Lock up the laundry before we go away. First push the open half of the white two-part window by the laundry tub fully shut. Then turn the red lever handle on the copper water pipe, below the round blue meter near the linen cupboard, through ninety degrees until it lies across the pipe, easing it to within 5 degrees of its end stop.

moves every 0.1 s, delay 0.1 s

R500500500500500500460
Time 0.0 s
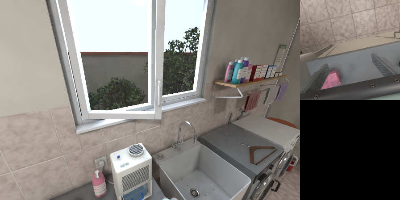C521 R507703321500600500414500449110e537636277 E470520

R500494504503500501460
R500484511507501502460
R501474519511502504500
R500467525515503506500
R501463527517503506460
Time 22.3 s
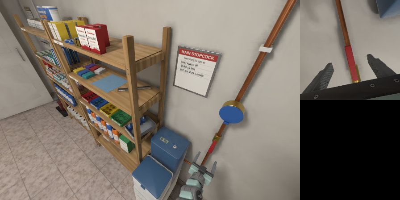C539 R585693350560517578421500561088e515680243 E555538

R506504506500500500460
R511508512500500500460
R516508518500500500460
R517510519
R518508522500500500461
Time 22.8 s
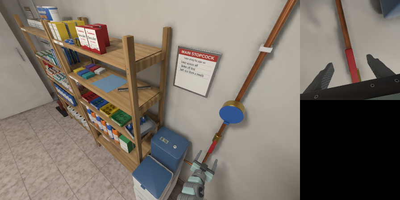C539 R590696355560517578421500561081e516680249 E555538

R519508521
R515505519
R513507515
R509504512
R506503509
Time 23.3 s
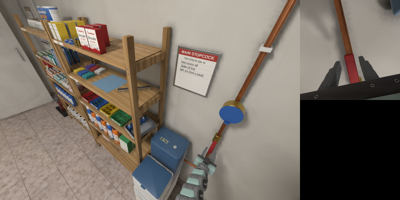C539 R598698366561516578421500561047e519677264 E555538

R503502505
hold
hold
hold
hold
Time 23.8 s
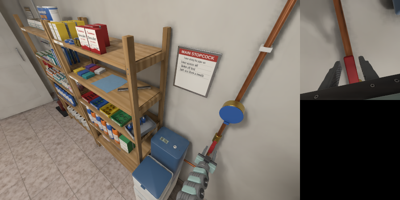C539 R599699367560517578421500561047e520675268 E555538

hold
hold
R498500501
hold
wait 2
R501500499500500500460
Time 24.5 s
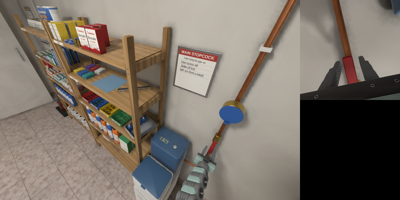C539 R598699368560517578421500561047e520675268 E555538

R500500500500500500460
R500500500500500500460
hold
R500501500500500500460
hold
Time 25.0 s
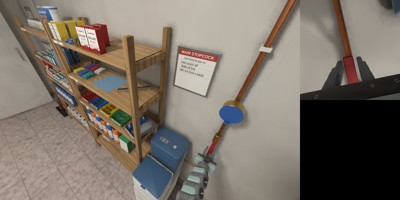C539 R599699367560517578421500561032e520675268 E555538

hold
hold
R500500500499500500500
R502500498497500497500
R505500496494500493500
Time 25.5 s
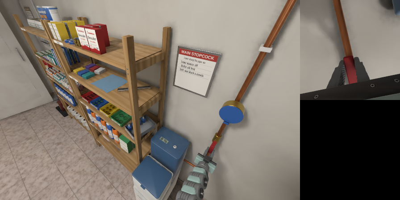C539 R599699367560517578421500561024e520675267 E555538

R509499492491500489500
R512498490489500486500
R513497489488500485500
R515496488487500484500
R515495488486500484500
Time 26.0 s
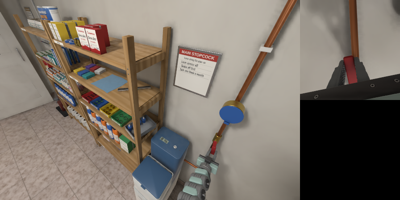C539 R603699364563517576422520560024e520675267 E555538

R515493488486500483500e502495501
R515492489486500483500e501494502
R515491488486500483500e502495500
R514490489487500483500e502497499
R513489490487500483500e502497499
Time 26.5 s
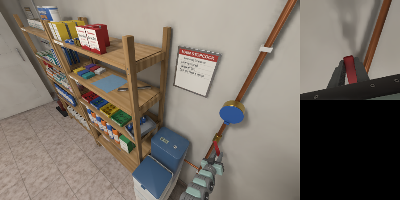C539 R609695359567515572433553552023e521673267 E555538

R513488490487500483500e501499499
R513486490486500482500e502499497
R513484490486500482500e502499498
R512483491486500482500e500498501
R511482492486501482500e499497499
